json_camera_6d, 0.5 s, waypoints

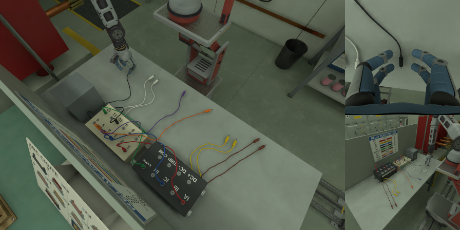R -265 -274 1015, -2 46 89, -90 -40 19, 40, tips 18 -27 146, 18 28 147, -18 28 147, -18 -28 146. Base. Camera 830, 1 -45 -89
{"arm": {"position": [-0.265, -0.274, 1.015], "rotation": [-0.445, 0.794, -0.414, -0.895, -0.403, 0.190], "gripper": 0.040, "thumb": [0.018, -0.027, 0.146], "index": [0.018, 0.028, 0.147], "middle": [-0.018, 0.028, 0.147], "ring": [-0.018, -0.028, 0.146]}, "base": [0.000, 0.000, 0.000]}

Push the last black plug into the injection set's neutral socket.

{"arm": {"position": [-0.260, -0.267, 1.025], "rotation": [-0.461, 0.786, -0.412, -0.887, -0.418, 0.196], "gripper": 0.031, "thumb": [0.018, -0.023, 0.146], "index": [0.018, 0.023, 0.147], "middle": [-0.018, 0.023, 0.147], "ring": [-0.018, -0.023, 0.146]}, "base": [0.000, 0.000, 0.000]}
